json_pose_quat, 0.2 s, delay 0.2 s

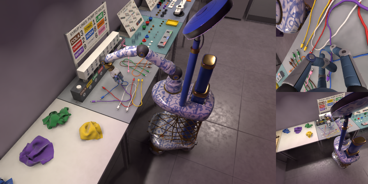R 472 140 945, -53 -13 -84, 82 18 -55, 26, tips 0 28 102, 15 9 147, -15 9 146. Base. Camera -143 1226 2169, 27 -62 -74, -92 -39 -1
{"arm": {"position": [0.472, 0.140, 0.945], "rotation": [0.175, -0.601, -0.747, 0.225], "gripper": 0.026, "thumb": [0.000, 0.028, 0.102], "index": [0.015, 0.009, 0.147], "middle": [-0.015, 0.009, 0.146]}, "base": [0.000, 0.000, 0.000]}

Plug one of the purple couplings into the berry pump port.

{"arm": {"position": [0.502, 0.196, 0.943], "rotation": [0.244, -0.824, -0.489, 0.148], "index": [0.016, 0.008, 0.146], "middle": [-0.016, 0.009, 0.146]}}
